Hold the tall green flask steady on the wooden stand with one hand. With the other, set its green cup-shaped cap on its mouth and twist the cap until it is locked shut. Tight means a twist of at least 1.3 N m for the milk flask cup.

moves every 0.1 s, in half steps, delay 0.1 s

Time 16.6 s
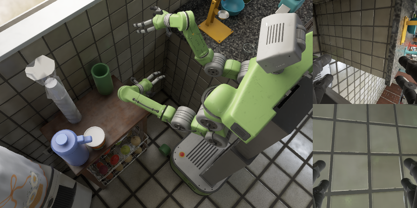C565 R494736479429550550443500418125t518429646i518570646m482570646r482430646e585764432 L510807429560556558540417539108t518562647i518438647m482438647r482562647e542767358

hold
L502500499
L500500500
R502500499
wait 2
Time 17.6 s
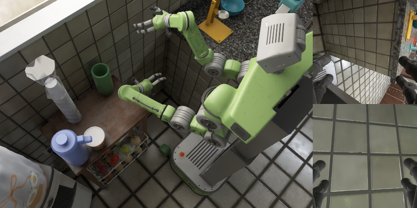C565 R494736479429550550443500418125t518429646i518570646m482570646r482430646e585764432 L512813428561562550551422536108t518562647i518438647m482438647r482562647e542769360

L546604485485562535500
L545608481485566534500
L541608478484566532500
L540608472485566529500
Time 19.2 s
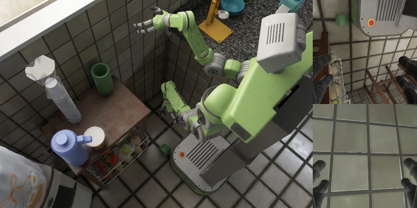C565 R494736479429550550443500418125t518429646i518570646m482570646r482430646e585764432 L535885406508589456569463438108t518562647i518438647m482438647r482562647e556795369

L499500498
R502500499 L499502498
R502506499e501510502 L502508499e499508502
R502516499e501518502 L502514499e499518502
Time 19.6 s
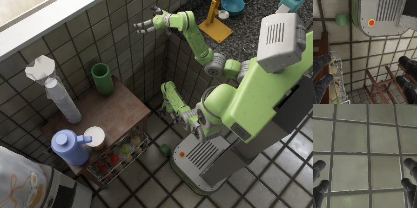C565 R494736480429550550443500418125t518429646i518570646m482570646r482430646e585764432 L535886405508589456569463438108t518562647i518438647m482438647r482562647e556796369

R504524499e499526502 L502522499e499526502
R501528498e499530502 L500528500e499530502
R501534498e499536502 L502536499e499536502
R501540498e501542502 L501542498e499542502
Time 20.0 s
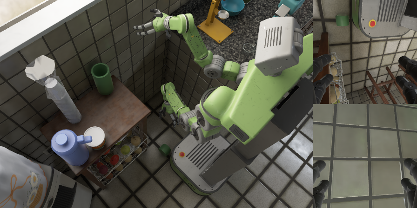C565 R494741480429550550443500418125t518429646i518570646m482570646r482430646e585769432 L535890406508589456569463438108t518562647i518438647m482438647r482562647e556800369

R504546499e502546501 L501548498e497544505
R504552499e504550501 L502552499e496544507
R502550499e502550501 L502550499e497544505
R502546499e501546502 L500546500e499546502
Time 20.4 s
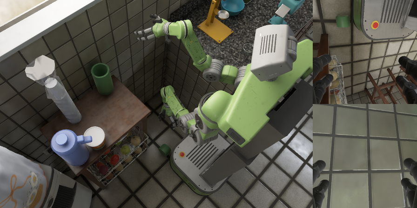C565 R494752479429550550443500418125t518429646i518570646m482570646r482430646e586781432 L535901405508589456569463438108t518562647i518438647m482438647r482562647e555811370

R502540499e499544502 L500542500500500500500e498546501
R501544498e501546502 L500542500e499548502
R501546498e501548502 L502546499e499548502
R501548498e501548502 L502548499e499548502
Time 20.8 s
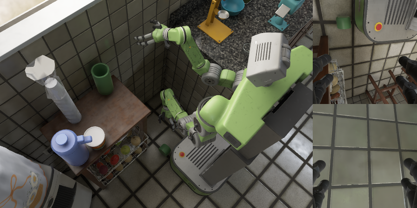C565 R494762479429550550443500418125t518429646i518570646m482570646r482430646e586790432 L535911405508589456569463438108t518562647i518438647m482438647r482562647e555820370

R502544499e499548502 L502546499e499548502
R502544499e499548502 L500544500e500548500
R504546499e501548502 L500546500e500548500
R504548499e501548502 L500548500e499548502
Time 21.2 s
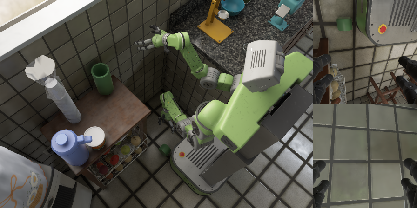C565 R494771479429550550443500418125t518429646i518570646m482570646r482430646e586800432 L535921405508589456569463438108t518562647i518438647m482438647r482562647e555830370

R502548499e501548502 L502548499e499548502
R502544499e499546502 L502544499e500546500
R501544498e499546502 L502544499e500546500
R501542498e499546502 L500544500e500546500
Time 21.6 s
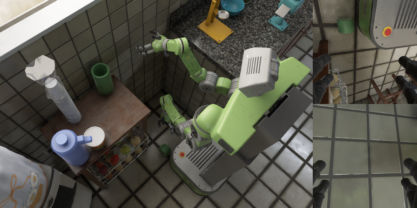C565 R494781480429550550443500418125t518429646i518570646m482570646r482430646e586810432 L535930405508589456569463438108t518562647i518438647m482438647r482562647e555840370

R502546499e501548502 L500546500e499548502
R502546499e501548502 L500546500e499548502
R502546499e501546502 L502544499e500546500
R501544498e501546502 L501546498e500546500
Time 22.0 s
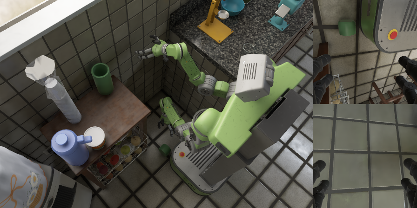C565 R494791479429550550443500418125t518429646i518570646m482570646r482430646e586819432 L535940406508589456569463438108t518562647i518438647m482438647r482562647e555850370

R502542499e499546502 L500544500e500546500
R502544499e499548502 L500546500e500546500
R502544499e501548502 L500544500e501546502
R501546498e502548499 L501546498e501546502
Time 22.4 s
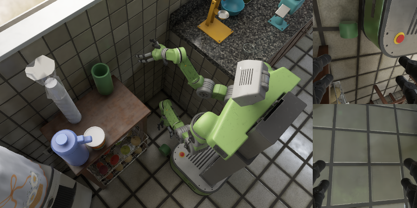C565 R494800480429550550443500418125t518429646i518570646m482570646r482430646e586829432 L535950406508589456569463438108t518562647i518438647m482438647r482562647e555859370

R501546498e500546500 L502546499e501546502
R502544499e501546502 L502546499e501546502
R502542499e501546502 L500544500e500544500
R502542499e501544502 L500542500e500544500
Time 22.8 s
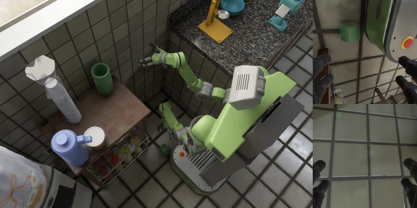C565 R494810479429550550443500418125t518429646i518570646m482570646r482430646e586838432 L535959405508589456569463438108t518562647i518438647m482438647r482562647e555869370

R502544499e501546502 L500542500e500544500
R502544499e501546502 L502544499e500544500
R502542499e501546502 L501544498e500544500
R501540498e500542500 L500542500e500544500
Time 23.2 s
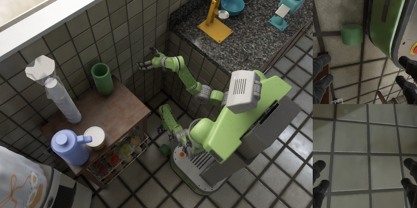C565 R494819480429550550443500418125t518429646i518570646m482570646r482430646e586847432 L535968405508589456569463438108t518562647i518438647m482438647r482562647e555878370

R501542498e500544500 L500542500e498544501
R502544499e501546502 L500544500e499544502
R502542499e499544502 L501542498e500544500
R502538499e499542502 L500538500e500544500
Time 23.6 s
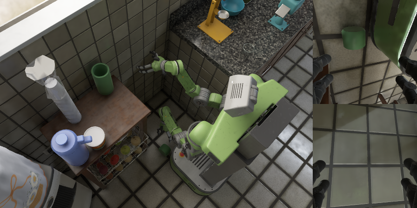C565 R494828479429550550443500418125t518429646i518570646m482570646r482430646e586856432 L535977405508589456569463438108t518562647i518438647m482438647r482562647e555887370

R501532498e497538503 L500532500e501542498
R502526499e497532503 L500526500e501536498
R502518499e499522502 L500520500e499526498
R502512499e501514502 L500512500e501516502
